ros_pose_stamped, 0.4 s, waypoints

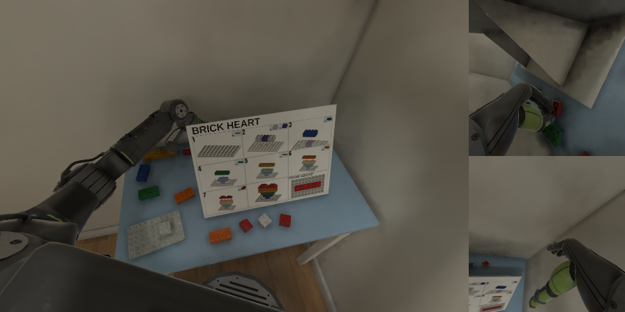R 585 -110 550, -1 0 -100, 100 0 -1, 96, tips 15 -12 123, 21 106 124, 4 106 125, -13 107 122, -28 104 102. L 546 222 37, 26 10 -96, -3 100 9, 4, tips 15 -37 125, 23 -55 125, 6 -57 126, -10 -40 66, -21 -39 60. Base. Camera 96 19 652, 58 15 -80, 25 -97 0
right_pose: {position: {x: 0.5849, y: -0.1104, z: 0.5496}, orientation: {x: -0.707, y: -0.707, z: 0.002, w: 0.001}}
right_gripper: {position: 0.0960}
right_thumb: {thumb_x: 0.0149, thumb_y: -0.0120, thumb_z: 0.1231}
right_index: {index_x: 0.0211, index_y: 0.1056, index_z: 0.1242}
right_middle: {middle_x: 0.0039, middle_y: 0.1062, middle_z: 0.1253}
right_ring: {ring_x: -0.0125, ring_y: 0.1067, ring_z: 0.1216}
right_little: {little_x: -0.0281, little_y: 0.1044, little_z: 0.1022}
left_pose: {position: {x: 0.5460, y: 0.2217, z: 0.0369}, orientation: {x: -0.011, y: 0.990, z: 0.047, w: 0.133}}
left_gripper: {position: 0.0037}
left_thumb: {thumb_x: 0.0153, thumb_y: -0.0372, thumb_z: 0.1247}
left_index: {index_x: 0.0233, index_y: -0.0552, index_z: 0.1251}
left_middle: {middle_x: 0.0063, middle_y: -0.0566, middle_z: 0.1256}
left_ring: {ring_x: -0.0100, ring_y: -0.0404, ring_z: 0.0657}
left_little: {little_x: -0.0210, little_y: -0.0391, little_z: 0.0596}
base: {forward: 0.0000, left: 0.0000, turn_left: 0.000}

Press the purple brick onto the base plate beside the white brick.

left_pose: {position: {x: 0.5262, y: 0.2579, z: 0.0369}, orientation: {x: -0.012, y: 0.990, z: 0.046, w: 0.131}}
left_gripper: {position: 0.0044}
left_thumb: {thumb_x: 0.0151, thumb_y: -0.0368, thumb_z: 0.1247}
left_index: {index_x: 0.0242, index_y: -0.0579, index_z: 0.1259}
left_middle: {middle_x: 0.0066, middle_y: -0.0573, middle_z: 0.1254}
left_ring: {ring_x: -0.0100, ring_y: -0.0404, ring_z: 0.0658}
left_little: {little_x: -0.0207, little_y: -0.0391, little_z: 0.0596}
base: {forward: -0.0001, left: 0.0004, turn_left: 0.000}
